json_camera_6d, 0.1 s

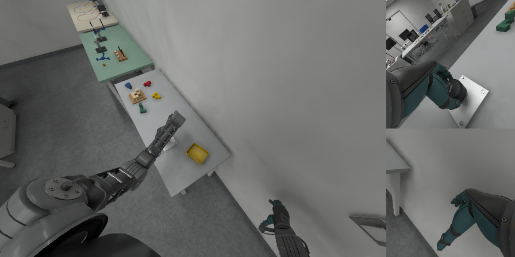R 366 413 631, -1 52 86, 60 -68 42, 96, tips 15 -12 123, 21 106 124, 4 106 125, -13 107 122. L -195 55 896, 0 52 86, 98 -16 10, 50, tips 16 -14 125, 24 -80 125, 6 -78 126, -10 -43 56. Base. Head 37 59. Camera 875, 0 -52 -86
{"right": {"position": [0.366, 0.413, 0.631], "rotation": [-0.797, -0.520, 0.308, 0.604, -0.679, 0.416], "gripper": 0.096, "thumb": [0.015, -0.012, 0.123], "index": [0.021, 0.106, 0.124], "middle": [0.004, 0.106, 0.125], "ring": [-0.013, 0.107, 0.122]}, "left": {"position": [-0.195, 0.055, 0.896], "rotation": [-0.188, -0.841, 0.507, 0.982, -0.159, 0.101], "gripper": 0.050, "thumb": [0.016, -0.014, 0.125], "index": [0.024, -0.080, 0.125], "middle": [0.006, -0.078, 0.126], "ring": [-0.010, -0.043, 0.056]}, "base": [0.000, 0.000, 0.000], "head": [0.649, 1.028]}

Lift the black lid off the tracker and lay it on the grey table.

{"right": {"position": [0.366, 0.413, 0.630], "rotation": [-0.797, -0.520, 0.308, 0.604, -0.679, 0.416], "gripper": 0.096, "thumb": [0.015, -0.012, 0.123], "index": [0.021, 0.106, 0.124], "middle": [0.004, 0.106, 0.125], "ring": [-0.013, 0.107, 0.122]}, "left": {"position": [-0.195, 0.054, 0.894], "rotation": [-0.186, -0.842, 0.507, 0.983, -0.156, 0.100], "gripper": 0.036, "thumb": [0.017, -0.033, 0.122], "index": [0.023, -0.069, 0.124], "middle": [0.006, -0.068, 0.123], "ring": [-0.010, -0.043, 0.056]}, "base": [0.000, 0.000, 0.000], "head": [0.649, 1.028]}
